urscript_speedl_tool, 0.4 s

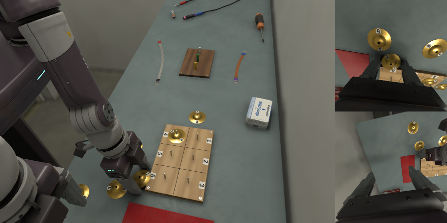R -183 347 101, 0 100 0, 24 0 97, 94. L -117 538 289, 24 97 -6, 25 0 97, 59. Camera 555, -6 73 68, 100 9 0

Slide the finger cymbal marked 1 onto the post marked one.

speedl(in_tool([0.000, 0.000, 0.000, 0.00, 0.00, 0.00]), a=5) # right
rq_move(0) # right
speedl(in_tool([0.000, -0.002, -0.001, 0.00, 0.00, 0.00]), a=5) # left
rq_move(101) # left
